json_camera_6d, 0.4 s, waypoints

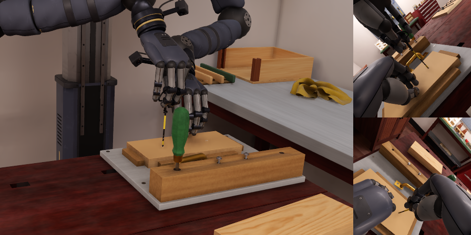R -10 -36 1047, -6 95 30, 64 27 -72, 0, tips 12 47 121, 21 43 123, 6 53 125, -13 57 121, -28 49 109. L 7 28 1112, 0 100 -9, -18 9 98, 1, tips 15 -39 124, 21 -56 125, 4 -56 125, -13 -56 121, -28 -58 109. Base. Camera 391, 7 -95 -29
{"right": {"position": [-0.010, -0.036, 1.047], "rotation": [0.767, -0.152, 0.624, 0.639, 0.270, -0.720], "gripper": 0.000, "thumb": [0.012, 0.047, 0.121], "index": [0.021, 0.043, 0.123], "middle": [0.006, 0.053, 0.125], "ring": [-0.013, 0.057, 0.121], "little": [-0.028, 0.049, 0.109]}, "left": {"position": [0.007, 0.028, 1.112], "rotation": [-0.984, -0.014, -0.175, -0.176, 0.086, 0.981], "gripper": 0.001, "thumb": [0.015, -0.039, 0.124], "index": [0.021, -0.056, 0.125], "middle": [0.004, -0.056, 0.125], "ring": [-0.013, -0.056, 0.121], "little": [-0.028, -0.058, 0.109]}, "base": [0.000, 0.000, 0.000]}

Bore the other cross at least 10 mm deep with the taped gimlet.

{"right": {"position": [-0.006, -0.039, 1.039], "rotation": [0.879, -0.082, 0.469, 0.471, 0.290, -0.833], "gripper": 0.028, "thumb": [0.015, 0.022, 0.124], "index": [0.021, 0.072, 0.126], "middle": [0.004, 0.073, 0.126], "ring": [-0.013, 0.073, 0.121], "little": [-0.029, 0.075, 0.110]}, "left": {"position": [0.008, 0.035, 1.116], "rotation": [-0.984, -0.012, -0.175, -0.176, 0.075, 0.982], "gripper": 0.015, "thumb": [0.015, -0.025, 0.127], "index": [0.021, -0.056, 0.125], "middle": [0.004, -0.056, 0.125], "ring": [-0.013, -0.056, 0.121], "little": [-0.028, -0.058, 0.109]}, "base": [0.000, 0.000, 0.000]}
